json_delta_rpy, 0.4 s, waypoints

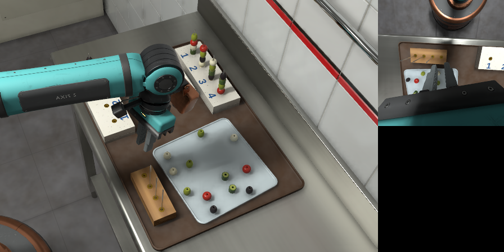R 533 -267 172, -20 1 -98, 0 100 1, 17. Camera 109 -810 1132, 44 42 -79, 74 -67 5

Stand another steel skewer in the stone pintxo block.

{"arm": {"position": {"x": -15.2, "y": -38.0, "z": -8.3}, "rotation": {"roll": -0.5, "pitch": 0.2, "yaw": 0.1}}}
